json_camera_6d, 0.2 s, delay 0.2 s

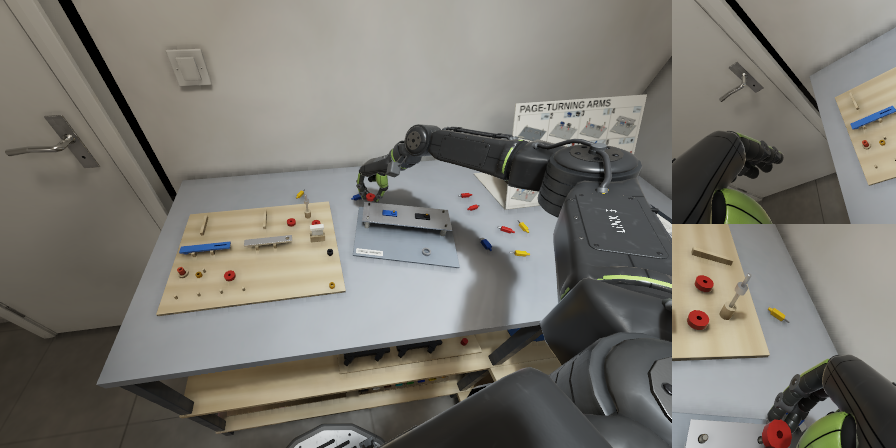R 98 -80 766, 0 70 71, -82 -41 40, 18, tips 16 29 124, 24 62 126, 6 62 125, -10 43 56, -22 41 51. L -390 34 237, 0 70 72, 39 66 -64, 96, tips 15 12 123, 21 -106 124, 4 -106 125, -13 -107 122, -28 -104 102. Base. Head -23 46. Camera 569, 0 -70 -72
{"right": {"position": [0.098, -0.080, 0.766], "rotation": [-0.573, 0.585, -0.574, -0.820, -0.410, 0.400], "gripper": 0.018, "thumb": [0.016, 0.029, 0.124], "index": [0.024, 0.062, 0.126], "middle": [0.006, 0.062, 0.125], "ring": [-0.010, 0.043, 0.056], "little": [-0.022, 0.041, 0.051]}, "left": {"position": [-0.390, 0.034, 0.237], "rotation": [0.920, -0.281, 0.273, 0.392, 0.659, -0.642], "gripper": 0.096, "thumb": [0.015, 0.012, 0.123], "index": [0.021, -0.106, 0.124], "middle": [0.004, -0.106, 0.125], "ring": [-0.013, -0.107, 0.122], "little": [-0.028, -0.104, 0.102]}, "base": [0.000, 0.000, 0.000], "head": [-0.400, 0.798]}

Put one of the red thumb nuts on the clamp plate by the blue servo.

{"right": {"position": [0.098, -0.075, 0.770], "rotation": [-0.572, 0.588, -0.572, -0.820, -0.409, 0.400], "gripper": 0.004, "thumb": [0.016, 0.035, 0.123], "index": [0.023, 0.058, 0.124], "middle": [0.006, 0.058, 0.124], "ring": [-0.010, 0.043, 0.056], "little": [-0.022, 0.041, 0.051]}, "left": {"position": [-0.390, 0.035, 0.237], "rotation": [0.920, -0.282, 0.273, 0.392, 0.659, -0.642], "gripper": 0.096, "thumb": [0.015, 0.012, 0.123], "index": [0.021, -0.106, 0.124], "middle": [0.004, -0.106, 0.125], "ring": [-0.013, -0.107, 0.122], "little": [-0.028, -0.104, 0.102]}, "base": [0.000, 0.000, 0.000], "head": [-0.400, 0.798]}
